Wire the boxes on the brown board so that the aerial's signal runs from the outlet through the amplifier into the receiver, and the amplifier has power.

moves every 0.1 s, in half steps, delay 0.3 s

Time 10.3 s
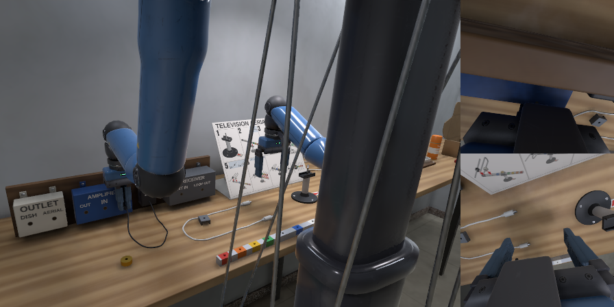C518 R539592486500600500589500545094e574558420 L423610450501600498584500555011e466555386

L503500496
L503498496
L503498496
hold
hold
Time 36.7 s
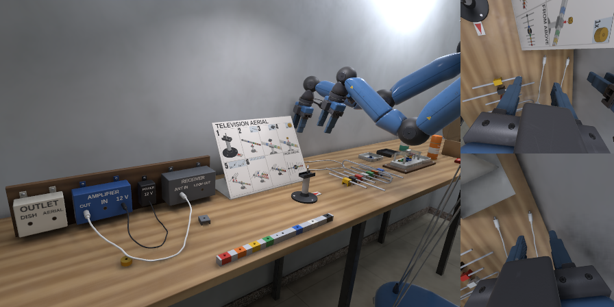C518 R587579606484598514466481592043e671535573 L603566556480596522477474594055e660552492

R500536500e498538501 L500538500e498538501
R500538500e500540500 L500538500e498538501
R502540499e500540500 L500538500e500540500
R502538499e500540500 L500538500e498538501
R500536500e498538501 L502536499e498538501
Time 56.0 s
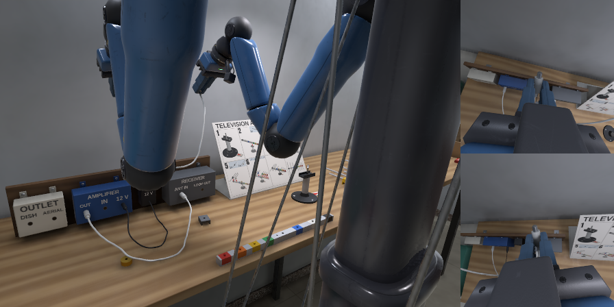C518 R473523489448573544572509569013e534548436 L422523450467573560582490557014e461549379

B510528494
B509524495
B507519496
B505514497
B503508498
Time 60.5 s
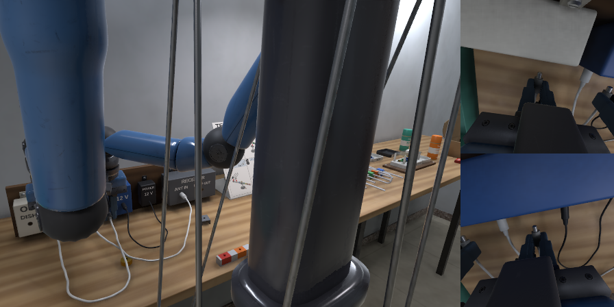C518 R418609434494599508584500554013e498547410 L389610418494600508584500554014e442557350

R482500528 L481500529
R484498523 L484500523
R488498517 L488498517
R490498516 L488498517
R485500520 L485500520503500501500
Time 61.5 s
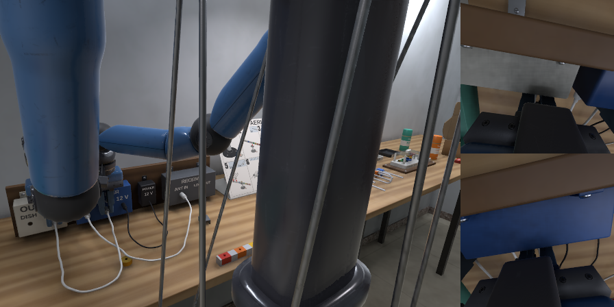C518 R412609443495600507584500554013e490541415 L384610425496600507584500554014e435554359

R493500508 L493500508
R499500503 L497500504
R501500497 L502500499
R501500497 L502498499
R502498499
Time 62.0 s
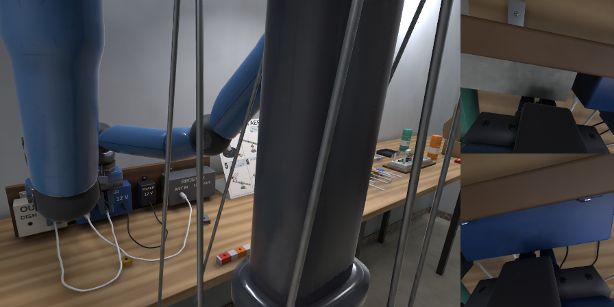C518 R412609443495600507584500554013e490541415 L384610426496600507584500554014e435554360

hold
hold
R502498499500500500518 L502498499500500500518
hold
hold
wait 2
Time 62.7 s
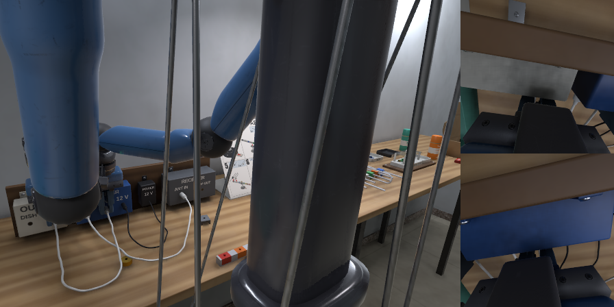C518 R412609443494600508584500554013e491543415 L384610426495600508584500554014e436554358

hold
hold
hold
R501496497 L499496498
R503488496 L501488497
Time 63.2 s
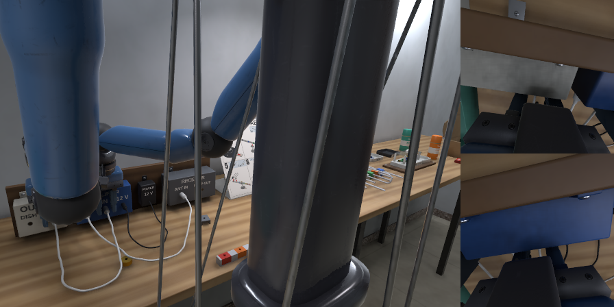C518 R412609443494600508584500554031e492543415 L384609426495600508584500554032e436554358

R506472490 L506472490
R512456483 L512456483
R524446475 L517444470501500502500
R538440469497500499500 L521436457
R551438467495500498500 L526434448501500502500
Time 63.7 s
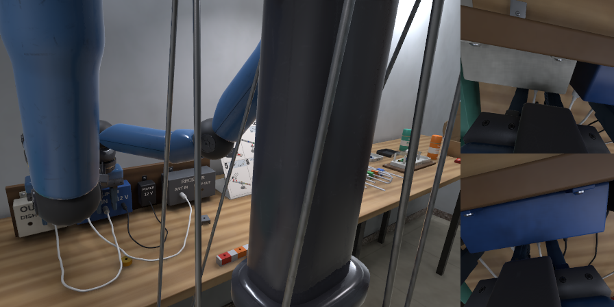C518 R413606442494600508584500554031e493544414 L384606425495600508584500554032e437555357

R558438468493500499500 L524434444502500504500
R554446474491500500500 L520446453
R542462482493500499500 L512466470
R524480491496500497500 L506484484
R509492496 L500494496500500500500
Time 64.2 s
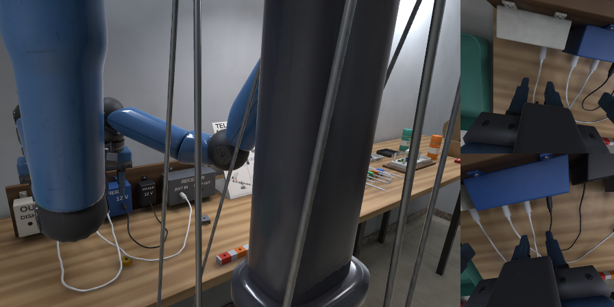C518 R424590434494600505584502554031e502549410 L390589413492599510584501554032e443557349

R500498500
hold
hold
hold
hold
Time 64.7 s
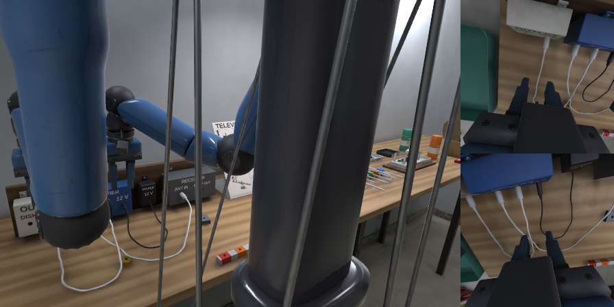C518 R430584431495600502584503554031e506551409 L392585409492599510584501554032e444557347

R502500499 L502498499
R502500499
L502500499
R502498499
hold
hold
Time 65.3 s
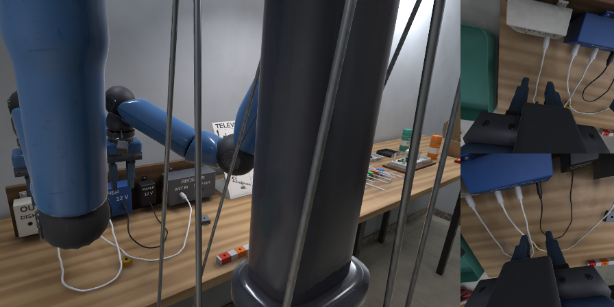C518 R430584431495600502584503554031e506551409 L392584408492599510584501554032e444557347

hold
hold
hold
hold
hold
hold
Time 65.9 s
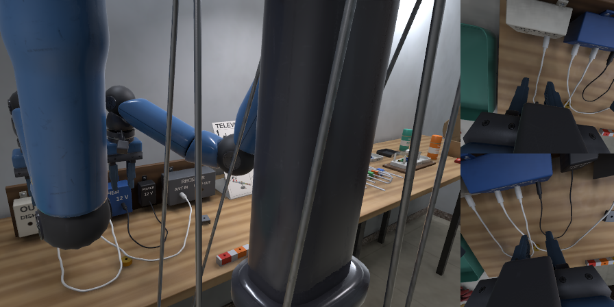C518 R430584431495600502584503554031e506551409 L392584408492599510584501554032e444558347

hold
hold
hold
hold
hold
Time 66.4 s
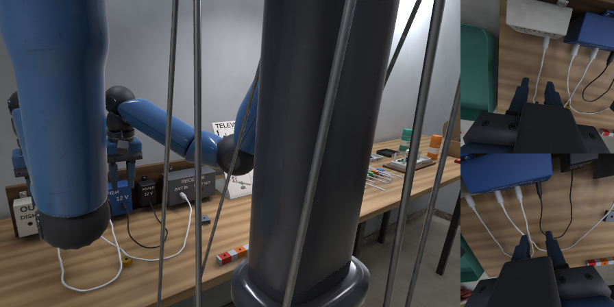C518 R430584431495600502584503554031e506551409 L392584408492599510584501554032e444558347

done
